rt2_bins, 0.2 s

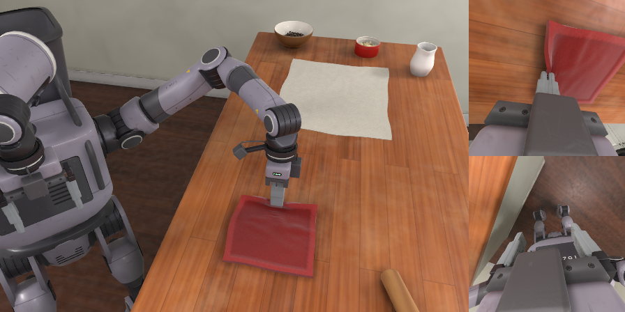R 341 16 1226, 0 0 -100, 0 -100 0, 94. L 444 467 1094, 9 -7 -99, 72 -69 11, 2. Camera 952 53 1790, -65 39 -65, 52 85 -2

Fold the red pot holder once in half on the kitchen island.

0 128 128 128 128 128 128 0 142 115 135 128 128 128 255
